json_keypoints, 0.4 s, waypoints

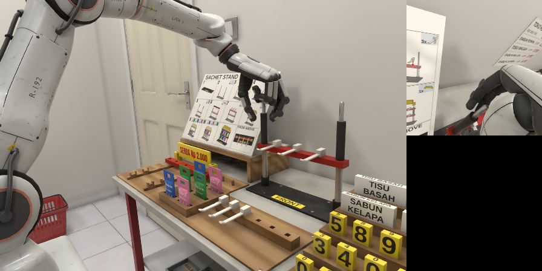R 746 83 229, 8 1 -100, 64 -77 4, 37, tips 21 38 176, 34 96 178, 9 96 178, -14 58 89, -31 56 80. Base. Camera 89 -515 376, 57 79 -22, 80 -60 -7
{"arm": {"points": [736.2, 81.0, 348.1, 727.6, 104.6, 227.3, 764.2, 60.9, 229.7], "thumb": [21.1, 37.7, 176.3], "index": [33.5, 95.8, 177.7], "middle": [8.8, 96.4, 177.5], "ring": [-14.5, 58.1, 89.2], "little": [-31.1, 56.2, 80.4]}, "base": [0.0, 0.0, 0.000]}

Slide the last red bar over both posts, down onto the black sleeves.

{"arm": {"points": [735.5, 81.0, 368.2, 726.7, 104.8, 247.4, 763.6, 60.8, 249.8], "thumb": [21.2, 37.0, 176.3], "index": [33.1, 96.1, 177.6], "middle": [8.8, 96.4, 177.6], "ring": [-14.4, 57.8, 93.1], "little": [-30.6, 56.3, 83.8]}}
